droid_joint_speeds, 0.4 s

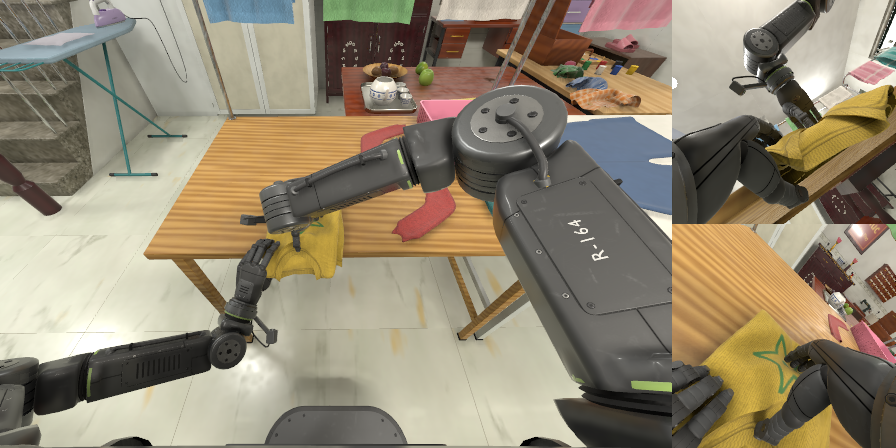R joints 105 -1 -117 95 65 -73 112, 505 80 799, 0 0 -100, 99 -15 0, 81, tips 13 -6 103, 17 89 104, 3 89 105, -10 90 102, -23 88 86. L joints 27 56 -83 114 86 66 -48, 455 143 772, 91 -32 -25, -24 9 -97, 58, tips 13 -4 104, 17 -74 105, 3 -75 105, -11 -75 102, -23 -75 92. Torso joints 579. Base. Head 0 48. Camera 132 2 1247, 67 0 -75, 0 -100 0

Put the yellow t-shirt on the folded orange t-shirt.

[0.00, 0.00, 0.00, 0.00, 0.00, 0.00, 0.00, 0.00, 0.000, 0.000, 0.000, 0.000, 0.000, 0.000, 0.000, 0.000, 0.000, 0.000, 0.000, 0.000, 0.000, 0.000, 0.000, 0.01, 0.06, 0.02, 0.09, 0.05, -0.05, -0.02, 0.28, 0.000, 0.000, 0.000, 0.000, 0.000, 0.000, 0.000, 0.000, 0.000, 0.000, 0.000, 0.000, 0.000, 0.000, 0.000, 0.000, 0.000, 0.000, 0.000, 0.00, 0.00]
